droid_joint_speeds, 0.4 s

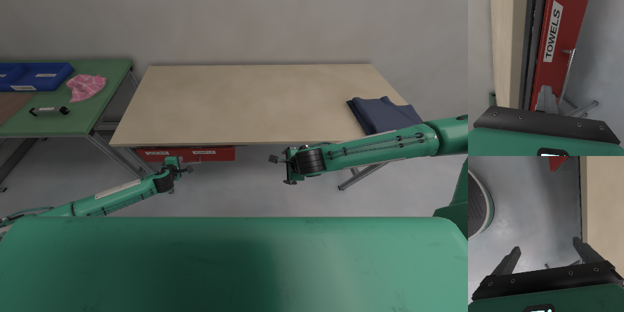R joints 90 51 -126 135 36 -67 10, 439 -218 850, 41 1 -91, 91 1 42, 110. L joints 18 54 -62 113 -17 -53 -5, 540 277 747, 83 0 -56, -56 -2 -83, 0. Torso joints 653. Base. Head 0 57. Camera 124 0 1430, 54 0 -84, 0 -100 0

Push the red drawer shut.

[0.00, 0.00, 0.00, 0.00, 0.00, 0.00, 0.00, 0.00, -0.18, 0.21, 0.02, 0.41, -0.04, -0.21, 0.04, 0.59, 0.000, 0.000, 0.000, 0.000, 0.00, 0.00]
